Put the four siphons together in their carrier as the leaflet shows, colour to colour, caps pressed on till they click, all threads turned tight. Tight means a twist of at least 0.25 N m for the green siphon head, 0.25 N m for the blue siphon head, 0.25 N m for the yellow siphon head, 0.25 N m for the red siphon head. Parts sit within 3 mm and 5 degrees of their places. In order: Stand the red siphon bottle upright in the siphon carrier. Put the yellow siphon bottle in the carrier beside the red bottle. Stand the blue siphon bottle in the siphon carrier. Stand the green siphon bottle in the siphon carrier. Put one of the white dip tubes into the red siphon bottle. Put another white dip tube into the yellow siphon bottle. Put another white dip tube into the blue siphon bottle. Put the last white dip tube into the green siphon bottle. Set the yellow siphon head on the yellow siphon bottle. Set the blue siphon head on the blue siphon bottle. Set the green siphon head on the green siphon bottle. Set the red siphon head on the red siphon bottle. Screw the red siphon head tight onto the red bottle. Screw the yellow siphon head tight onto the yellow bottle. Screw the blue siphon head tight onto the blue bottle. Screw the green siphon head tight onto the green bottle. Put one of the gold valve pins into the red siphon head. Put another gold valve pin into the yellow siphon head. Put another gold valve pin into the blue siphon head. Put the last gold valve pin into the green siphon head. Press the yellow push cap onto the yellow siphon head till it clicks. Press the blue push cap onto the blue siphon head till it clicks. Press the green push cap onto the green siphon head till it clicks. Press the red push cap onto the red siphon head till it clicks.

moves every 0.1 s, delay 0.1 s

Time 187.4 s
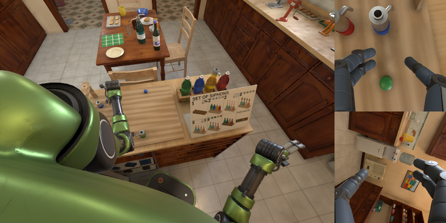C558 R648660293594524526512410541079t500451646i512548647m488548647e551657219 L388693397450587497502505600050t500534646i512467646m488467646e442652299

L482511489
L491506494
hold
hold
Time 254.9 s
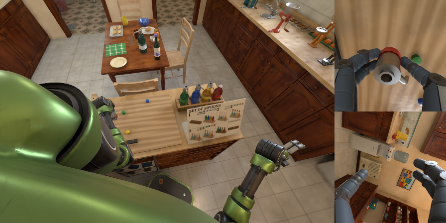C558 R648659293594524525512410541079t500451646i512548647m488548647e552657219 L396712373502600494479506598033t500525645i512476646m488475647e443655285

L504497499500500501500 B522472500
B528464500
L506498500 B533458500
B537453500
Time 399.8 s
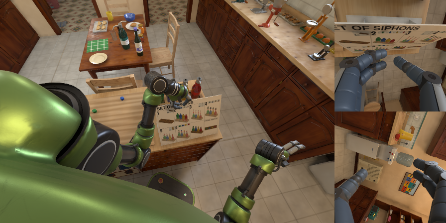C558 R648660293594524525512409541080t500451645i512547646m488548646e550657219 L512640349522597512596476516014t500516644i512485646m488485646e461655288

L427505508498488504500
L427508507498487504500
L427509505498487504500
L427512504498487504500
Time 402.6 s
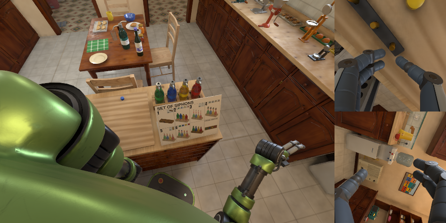C558 R648660293594524525512409541080t500451645i512547646m488548646e551657219 L385704322494599491554511583018t500518645i512483646m488483646e452657269

L500501499
hold
hold
L500500499
hold
L501500499
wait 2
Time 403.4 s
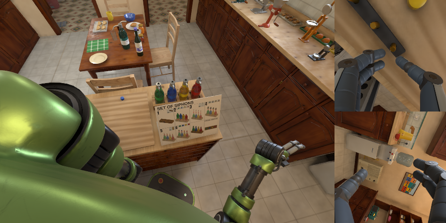C558 R648660293594524525512409541080t500451645i512547646m488548646e551657219 L385704322494599491554511583018t500518645i512483646m488483646e453657269

hold
L498500502
L496500504500501500500
L495504504
L497508502
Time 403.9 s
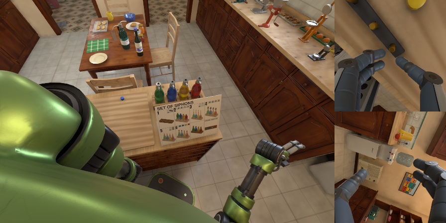C558 R648660293594524525512409541080t500451645i512547646m488548646e551657219 L385705323494599491555511583018t500518645i512483646m488483646e452657269

L499512500
L500514499
L500513499
L500510499
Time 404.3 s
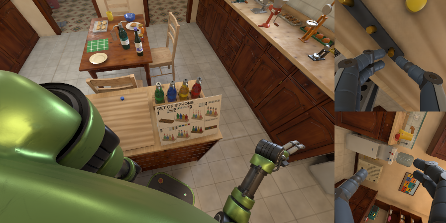C558 R648660293594524525512409541080t500451645i512547646m488548646e551657219 L384708323494599491555511583018t500518645i512483646m488483646e451657270

L500506499
hold
hold
hold
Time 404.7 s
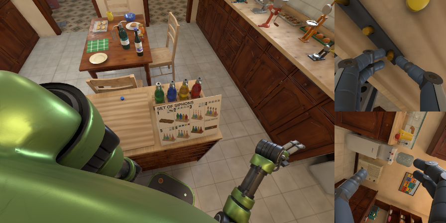C558 R648660293594524525512409541080t500451645i512547646m488548646e551657219 L384711323494599491555511583018t500518645i512483646m488483646e451657270

hold
Lt500496500i500504500m500504500
hold
Lt500496500i500504500m500504500
Lt500496500i500504500m500504500
Lt500496500i500504500m500504500
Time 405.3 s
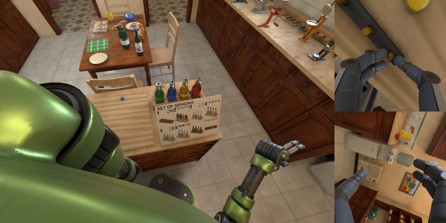C558 R648660293594524525512409541080t500451645i512547646m488548646e551657219 L384711323494599491555511583011t500514645i512487646m488487646e452657270

Lt500496500i500505500m500504500
Lt500501500i500499500m500505500
Lm500505500
Lm500505500
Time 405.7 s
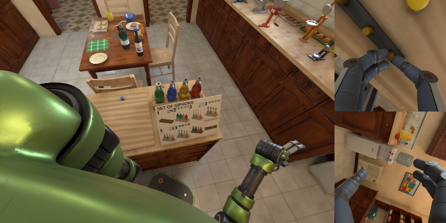C558 R648660293594524525512409541080t500451645i512547646m488548646e551657219 L384711323494599491555511583005t500512646i512488647m488491646e452657270

Lt500495499i500505499m500501499
Lm500500499
Lt500495498
L500492499i500506498
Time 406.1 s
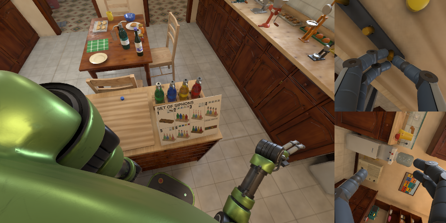C558 R648660293594524525512409541080t500451645i512547646m488548646e551657219 L384711323494599491555511583003t500511645i512488647m488495646e452657270

L500480499
L509469504500501500500
L524462512
L541463521500502500500
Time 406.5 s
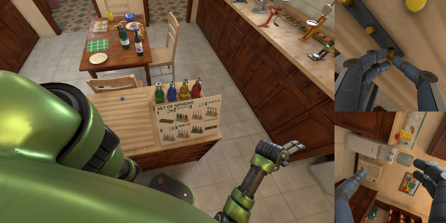C558 R648660293594524525512409541080t500451645i512547646m488548646e551657219 L385706324494599491555511583002t500511645i512488647m488495646e452657270

L553468528500503500500
L560473531500504500500
L562476532500504499500
L563477533501504499500
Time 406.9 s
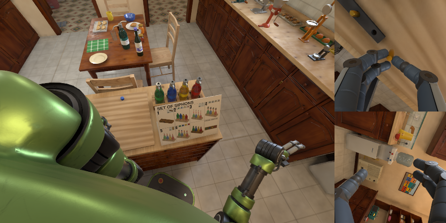C558 R648660293594524525512409541080t500451645i512547646m488548646e551657219 L399695332493599491558512581002t500511645i512488647m488495646e455657267

L562477533501503499500
L563478533501503499500
L563478533500504499500
L563478534500504499500
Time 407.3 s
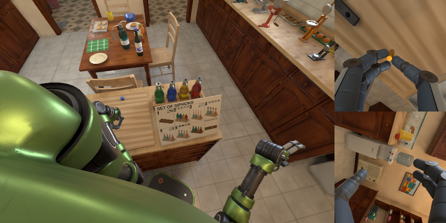C558 R648660293594524525512409541080t500451645i512547646m488548646e551657219 L419688343493599491561512579002t500511645i512488647m488495646e455657264

L563477534501504499500
L563477534501503499500
L563477534501503499500
L564477534500504499500
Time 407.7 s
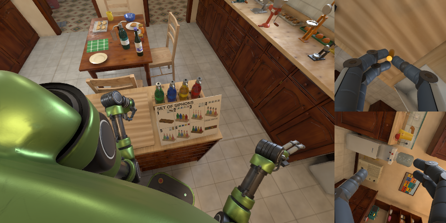C558 R648660293594524525512409541080t500451645i512547646m488548646e551657219 L439681354492599491564512576002t500511645i512488647m488495646e452657269

L564477534500504499500
L563477533500504499500
L563477533501504499500
L563477533501503500500
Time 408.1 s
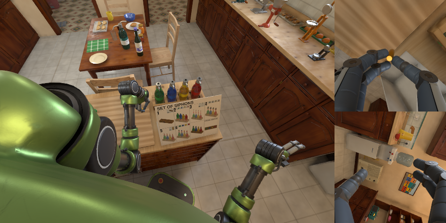C558 R648660293594524525512409541080t500451645i512547646m488548646e551657219 L460674366492599491567512573002t500511645i512488647m488495646e452657282

L563477533501503500500
L563477533500504499500
L563477533500504499500
L563477533500504499500t500497500i500507497
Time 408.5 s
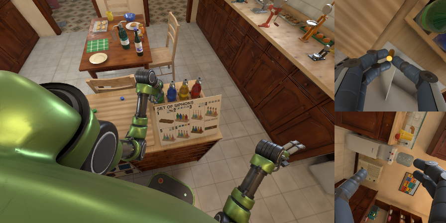C558 R648660293594524525512409541080t500451645i512547646m488548646e551657219 L480667377491599492570512570002t500511645i512488647m488495646e458653296

L563477533501503499500
L563476533501504499500
L563476533501504500500
L563476533501504500500
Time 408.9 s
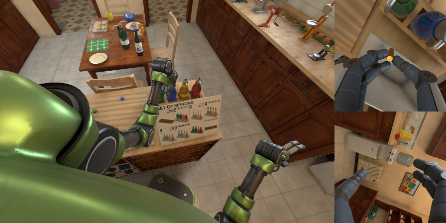C558 R648660293594524525512409541080t500451645i512547646m488548646e550657218 L500660388492599492573512567002t500511646i512489647m488495646e467646311

L563477533501504500500
L563478533501503499500
L563479533500503499500
L563481534500504499500
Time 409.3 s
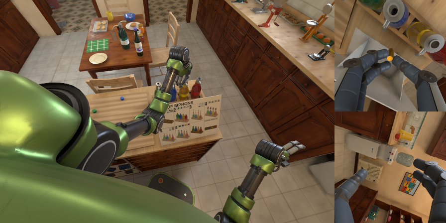C558 R648660293594524525512409541080t500451645i512547646m488548646e550657218 L521653399491599492576512564002t500511646i512489647m488495646e479635323

L563483534501504499500
L562486533501504499500
L558488531501503499500
L547495525501503499500
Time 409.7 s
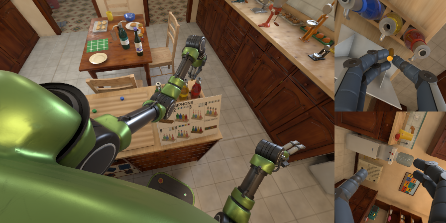C558 R648660292594524525512409541080t500451645i512547646m488548646e550657218 L541647411491599492578512561002t500511646i512489647m488495646e491619334

L533505517
L518511510
hold
hold
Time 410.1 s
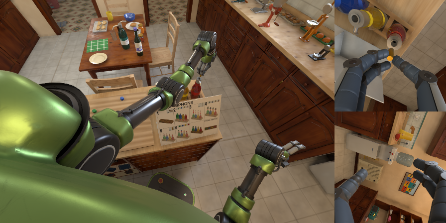C558 R648660292594524525512409541080t500451645i512547646m488548646e550657218 L554648418491599493580512559002t500511646i512489647m488495646e498604340

hold
L499500499
hold
hold
L495499501500500498500
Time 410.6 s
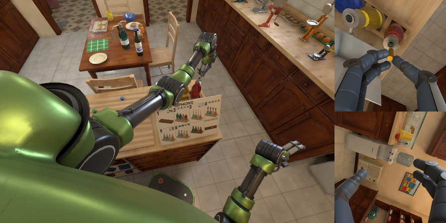C558 R648660292594524525512409541080t500451645i512547646m488548646e550657218 L555649418491599493580511559002t500511646i512489647m488495646e499603340

L491499503500500495500
L490502503
L493506501
L496511500
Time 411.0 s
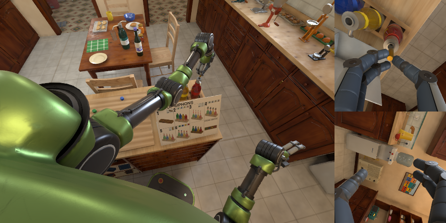C558 R648660292594524525512409541080t500451645i512547646m488548646e550657218 L553649419495600493580508559002t500511646i512489647m488495646e497605340

L499514499
L500516499
L499516498
L499513498
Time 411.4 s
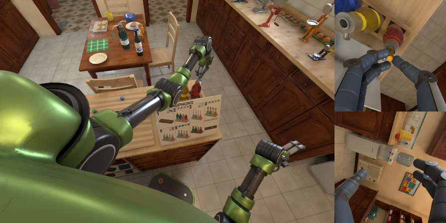C558 R648660292594524525512409541080t500451645i512547646m488548646e550657218 L553654420496600493580508559002t500511646i512489647m488495646e496607340

L499509499t500496498i500505498
L499505499
hold
hold
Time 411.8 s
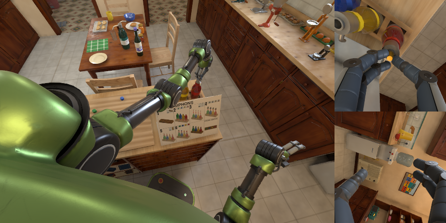C558 R648660292594524525512409541080t500451645i512547646m488548646e550657218 L553658420496600493580508559002t500511645i512489647m488495646e496607339

hold
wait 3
L498498498
hold
hold
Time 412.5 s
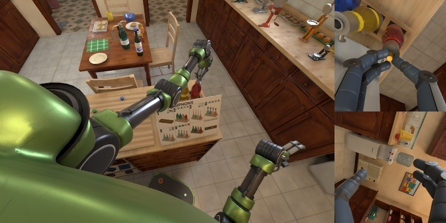C558 R648660292594524525512409541080t500451645i512547646m488548646e550657218 L553658420496600493581508559002t500511645i512489647m488495646e496607339

hold
Lt500497499i500504499
Lt500499500i500502500
Lt500501500i500499500m500499500
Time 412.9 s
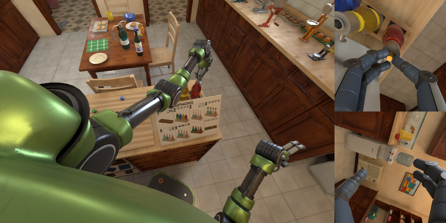C558 R648660292594524525512409541080t500451645i512547646m488548646e550657218 L553657419496600493580508559002t500511645i512488647m488495646e496608339

Lt500502500i500498500m500497500
Lt500503500i500497499m500496500
Lt500504499i500496499m500495500
Lt500505500m500492501
